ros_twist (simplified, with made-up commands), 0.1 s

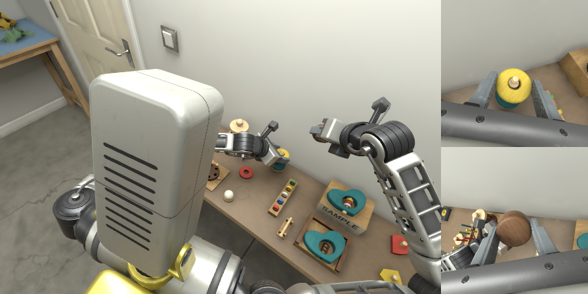R 471 -236 306, 65 34 -68, 19 -94 -29, 48. L 539 -152 100, 58 -55 -60, -69 -72 -1, 54. Base. Camera -24 -142 736, 60 24 -77, 41 -91 3

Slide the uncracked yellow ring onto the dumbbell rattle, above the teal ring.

right_twist: {linear: {x: 0.000, y: 0.000, z: 0.000}, angular: {x: 0.00, y: 0.00, z: 0.00}}
right_gripper: {position: 0.030}
left_twist: {linear: {x: -0.002, y: -0.001, z: -0.110}, angular: {x: 0.00, y: 0.00, z: 0.00}}
left_gripper: {position: 0.049}
cmd_vel: {linear: {x: 0.000, y: 0.000}, angular: {z: 0.00}}
